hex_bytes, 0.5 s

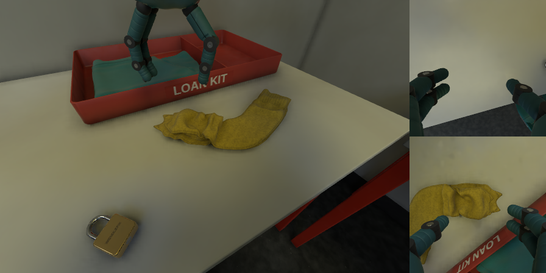R -50 123 275, -1 100 -7, -97 1 22, 79, tips 0 -49 145, 12 48 147, -12 48 147. L -371 59 20, -2 98 18, 99 -1 15, 78, tips 0 48 146, 12 -47 147, -12 -47 147. Base. Head -40 45. Camera 1046, 0 71 71, 100 0 0

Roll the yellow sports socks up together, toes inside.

7CA8488F57F976182B8548008548008007A47FF8007A47FF80080080080080080060D800800800800800800800800800800800800800800
